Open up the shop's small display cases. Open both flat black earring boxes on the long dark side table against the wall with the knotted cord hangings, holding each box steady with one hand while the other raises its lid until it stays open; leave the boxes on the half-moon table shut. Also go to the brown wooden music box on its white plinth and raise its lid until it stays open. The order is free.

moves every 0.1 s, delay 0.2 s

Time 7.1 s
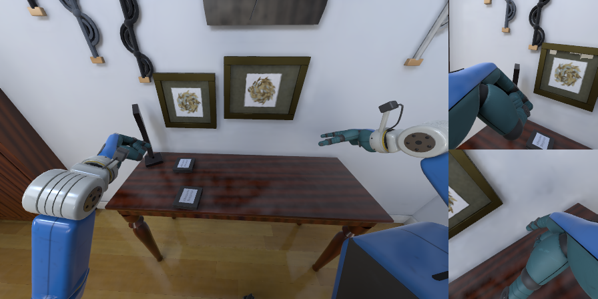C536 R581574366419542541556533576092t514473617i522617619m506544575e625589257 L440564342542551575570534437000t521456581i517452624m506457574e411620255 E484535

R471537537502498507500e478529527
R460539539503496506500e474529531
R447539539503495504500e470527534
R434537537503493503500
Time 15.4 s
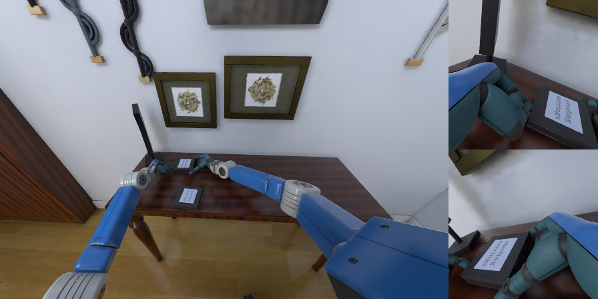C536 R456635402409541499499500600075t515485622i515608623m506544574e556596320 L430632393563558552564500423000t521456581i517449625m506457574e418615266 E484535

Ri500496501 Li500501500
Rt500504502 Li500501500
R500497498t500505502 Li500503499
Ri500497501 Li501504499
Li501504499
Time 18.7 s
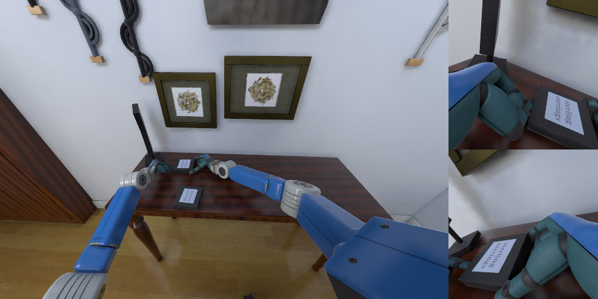C536 R456635402409541499499500600070t515487623i516600625m506544574e556596320 L429632393563558552563500423000t521456581i517452625m506457574e418615266 E484535

L502493494501496500500
Rt502512503 L502490497
Rt502513503 L502489498
Rt502512503 L502489499i500503499
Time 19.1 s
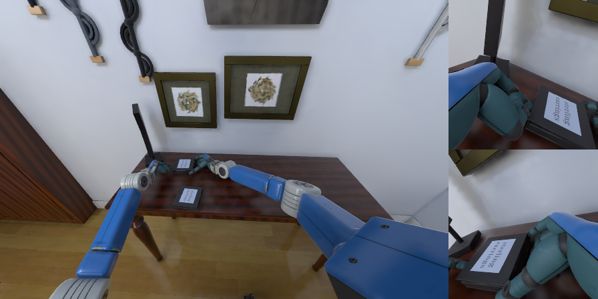C536 R456635401409541499499500600070t514487622i516600625m506544574e557596320 L430630392561557555567500426000t521456581i517450625m506457574e420617264 E484535

Rt502511503
Rt502510502
Rt502509502 Li501504499
Rt502508502
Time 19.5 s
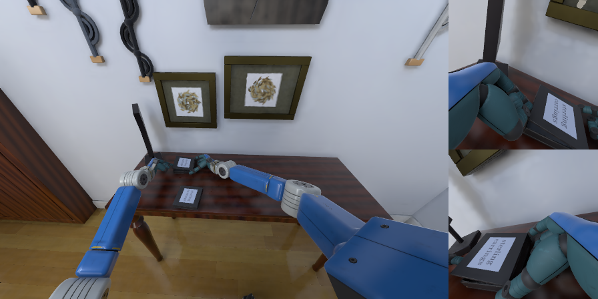C536 R456635401409541499499500600070t514487622i516600625m506544574e557596320 L430628392561557555567500426000t521456581i517451625m506457574e420617264 E484535

Rt502506501 L500498499
Rt502505501
Ri499490502 Li500502499
hold
hold
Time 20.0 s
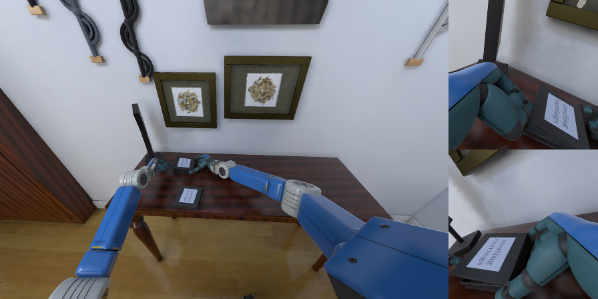C536 R456635401409541499499500600068t516489623i515600625m506544574e557596320 L430627392561557555567500426000t521456581i518454624m506457574e420617264 E484535

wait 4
Li499499500
Ri501490502
Li499498501
hold
Rt500504500
L501498499i499498501
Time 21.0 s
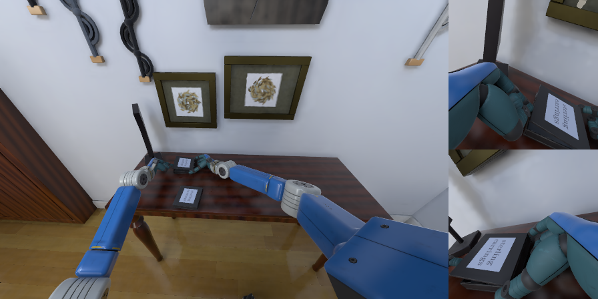C536 R456635401409541499499500600068t516489623i516600625m506544574e557596320 L430628392561557555567500426000t521456581i517454624m506457574e420617264 E484535

Ri500490502 L503493498
L505487497500501500500i499498500
R500498498 L507480498
L510476499
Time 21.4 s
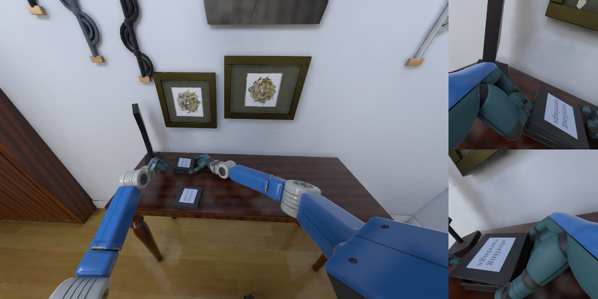C536 R456635401409541499499500600068t516488622i516600625m506544574e556596320 L431626391561557555567500426000t521456581i517451625m506457574e420617264 E484535

L513475499e497494507
L516476500i500501500e493492507
Rt500504501 L519479500i500502500e499493507
L522482499e505496507
